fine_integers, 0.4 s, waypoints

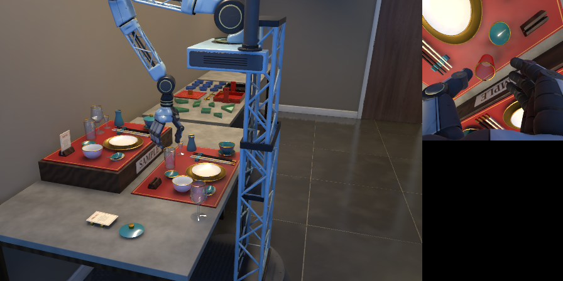R 350 21 162, 0 2 -100, 65 76 2, 77, tips 0 -55 176, 30 44 178, 0 45 178, -30 44 178. Base. Camera -301 1576 826, 25 -90 -37, -96 -27 2
34970,2090,16248,-10867,-29428,-295,7655,0,-5461,17561,3034,4372,17818,0,4523,17800,-3034,4383,17817,0,0,0

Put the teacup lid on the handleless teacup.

32996,18768,15891,-10595,-28563,-625,7223,0,-4797,17579,3034,4605,17836,0,4585,17789,-3034,4584,17838,-4,0,1
